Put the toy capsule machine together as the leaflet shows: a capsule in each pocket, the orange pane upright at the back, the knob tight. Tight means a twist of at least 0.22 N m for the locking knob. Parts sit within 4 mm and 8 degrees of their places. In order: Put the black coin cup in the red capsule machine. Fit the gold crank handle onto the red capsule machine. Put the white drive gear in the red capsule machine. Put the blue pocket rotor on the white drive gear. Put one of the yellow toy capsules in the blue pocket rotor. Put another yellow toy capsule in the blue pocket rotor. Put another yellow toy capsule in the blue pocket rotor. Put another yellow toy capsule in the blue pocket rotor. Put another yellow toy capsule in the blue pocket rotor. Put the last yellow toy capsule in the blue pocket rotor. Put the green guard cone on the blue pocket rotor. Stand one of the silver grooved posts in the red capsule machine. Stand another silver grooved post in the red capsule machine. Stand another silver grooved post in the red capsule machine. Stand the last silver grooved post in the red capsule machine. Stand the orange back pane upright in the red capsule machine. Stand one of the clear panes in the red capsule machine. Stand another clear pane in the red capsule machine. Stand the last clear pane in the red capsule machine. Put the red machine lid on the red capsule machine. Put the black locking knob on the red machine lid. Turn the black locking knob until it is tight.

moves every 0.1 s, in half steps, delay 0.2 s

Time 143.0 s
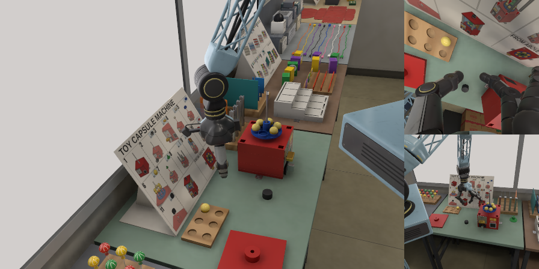C531 R504669475508600500503500600035t500470676i530625657m500528678r470624657e557499480

R453534437502538508500
R457530441502534508500
R466524454502526505500e452512450
R481512473501516503500e474508474
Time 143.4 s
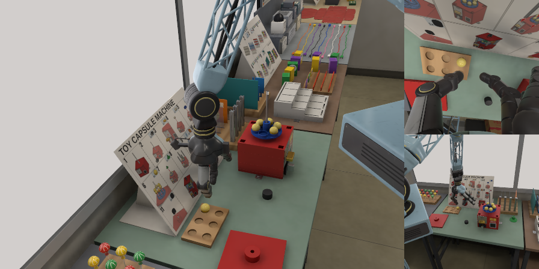C531 R494676462502600499530500596035t500470676i530625657m500528678r470624657e543503469

Re492502491
R500500500
hold
R500500500
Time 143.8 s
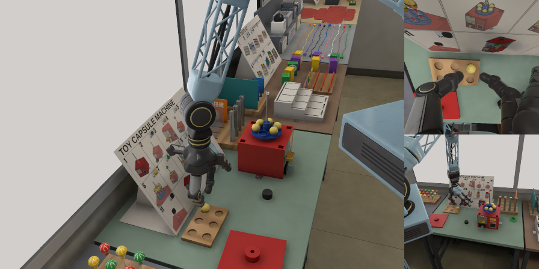C531 R491678457501600500539500592035t500470676i530625657m500528678r470624657e537504463

hold
hold
R499522497
R497544496
R497552496
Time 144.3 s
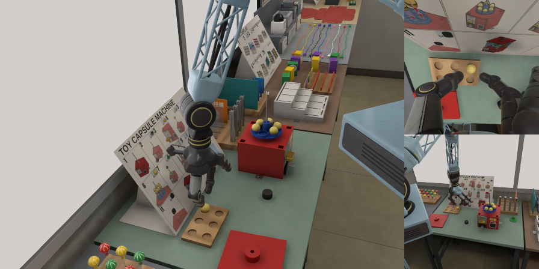C531 R490679457501600500539500592035t500470676i530625657m500528678r470624657e537504463

R497540501502500501500
R500522500
hold
R502500501
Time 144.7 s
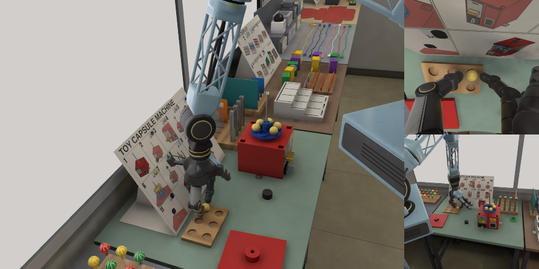C531 R490688457501600500539500592035t500470676i530625657m500528678r470625657e532511462

Rt500501500m500498500
Rt500505500m500495500
Rt500508500m500492500
Rt500510500m500495500
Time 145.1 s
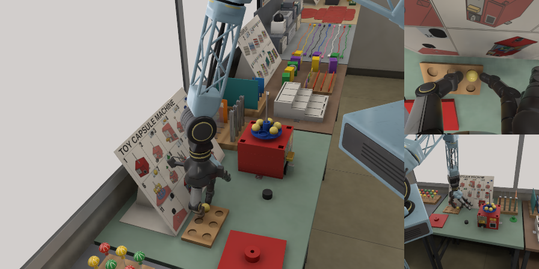C531 R490688457500600500539500592034t500470676i530625657m500527678r470625657e531512461

Rt500505500m500495500
Rt500503499i500499501m500493498r500499501
Rt500512495i500494505m500477491r500496504
Rt500521490i500493506m500464482r500493506
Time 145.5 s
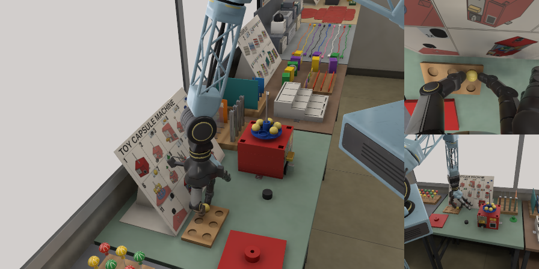C531 R490688457500600500539500592024t500476676i530625657m500523679r470624657e531512461

Rt500524489i500493506m500463480r500493506
Rt500525489i500492506m500462480r500492506
Rt500525489i500492506r500492506
Ri500492506r500492506
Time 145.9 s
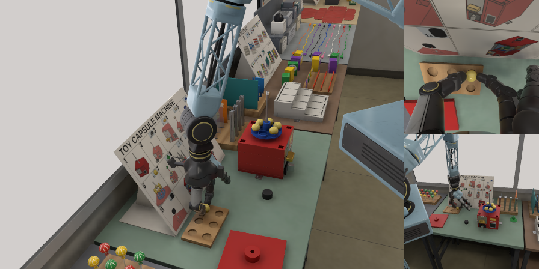C531 R490688457500600500539500592020t500477675i530618663m500520677r470618662e531512461

Ri500492505r500492505
R500496500i500492505r500492505
R504478505500494500500i500493504r500492505e520486518
R510460510498488499500i500492504r500492505e536474530
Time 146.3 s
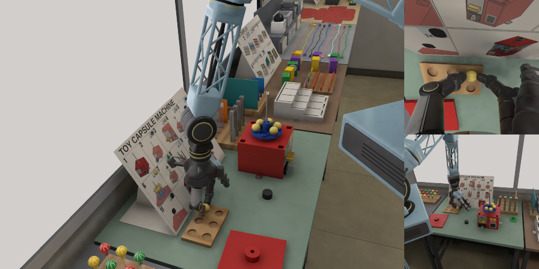C531 R490688457500600500539500592020t500477675i530608670m500520677r470609669e531512461

R523452524497478496500r500492504e550470542
R532456532497468494500i500494503r500495502e555474549
R537460539498464492500i500494503r500497501e560480557
R542462544498464492500r500496501
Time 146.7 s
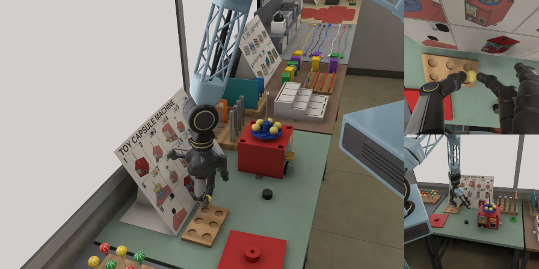C531 R493681460502600500528500596020t500477675i530600674m500520677r470599675e537507465

R544464543499464493500
R544466543499462493500
R543466542500462491500
R543466545500464491500
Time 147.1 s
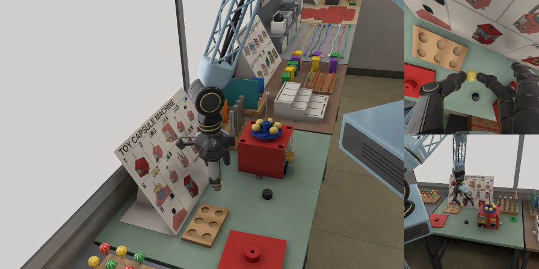C531 R502673468507600500502500600020t500477675i530595676m500520677r470594676e548502475

R544468543500464491500e545482526
R544468543502464492500e545482523
R543466545502464492500
R543468545502464492500
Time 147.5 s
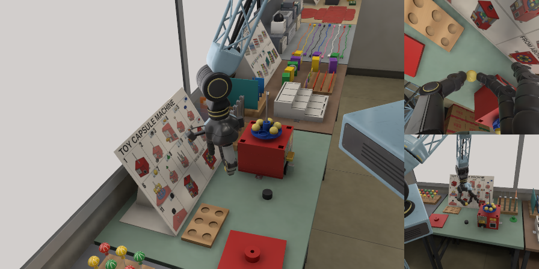C531 R510666477512599503475500597020t500477675i530595677m500520677r470594676e558498480

R544468543502464492500
R544468543504464493500
R544468543504464493500
R544470543507462492500
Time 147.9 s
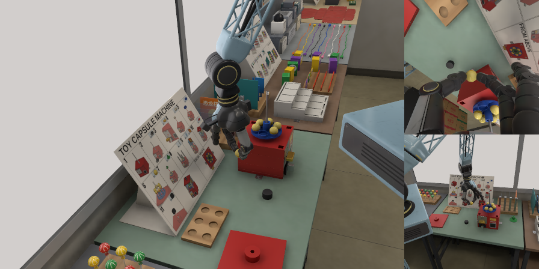C531 R519659487515598508451500587020t500477675i530595677m500520677r470594676e567493483

R543470542507462492500e534474496
R544472541506464494500
R545472542506464494500
R544474543506464494500
